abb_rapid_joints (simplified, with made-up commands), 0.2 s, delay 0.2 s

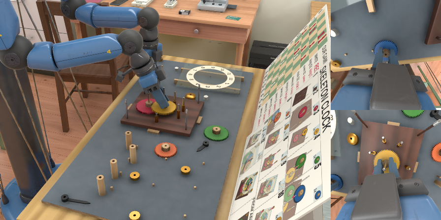R joints -23 4 95 -2 -75 4, 512 -44 60, 40 14 -91, 34 -94 0, 20. L joints -9 -5 103 1 -98 -11, 391 152 27, -1 0 -100, -34 -94 1, 19. Torso joints 801. Base. Camera 822 -965 685, -26 79 -56, 95 31 0
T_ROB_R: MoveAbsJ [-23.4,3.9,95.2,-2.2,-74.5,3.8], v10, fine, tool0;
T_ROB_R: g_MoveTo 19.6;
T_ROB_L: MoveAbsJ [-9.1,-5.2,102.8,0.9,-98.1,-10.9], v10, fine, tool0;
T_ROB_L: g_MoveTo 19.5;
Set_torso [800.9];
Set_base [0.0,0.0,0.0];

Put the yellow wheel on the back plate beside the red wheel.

T_ROB_R: MoveAbsJ [-23.4,3.8,95.0,-2.1,-74.1,3.8], v10, fine, tool0;
T_ROB_R: g_MoveTo 30.5;
T_ROB_L: MoveAbsJ [-9.0,-5.2,102.7,0.9,-98.1,-10.9], v10, fine, tool0;
T_ROB_L: g_MoveTo 0.0;
Set_base [-0.1,0.0,0.0];
